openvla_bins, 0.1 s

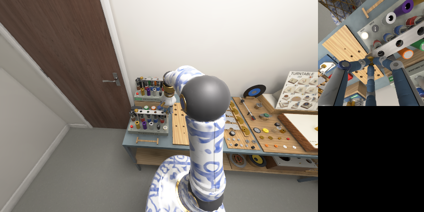R 57 32 713, 0 66 75, -39 -69 61, 10, tips 0 -12 144, 12 7 145, -12 7 145. Base. Head 3 48. Camera 1614, 0 -67 -74

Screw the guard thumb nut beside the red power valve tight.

128 128 128 128 154 157 17 128 129 127 127 128 127 129 128 127 128 128 128 128 128
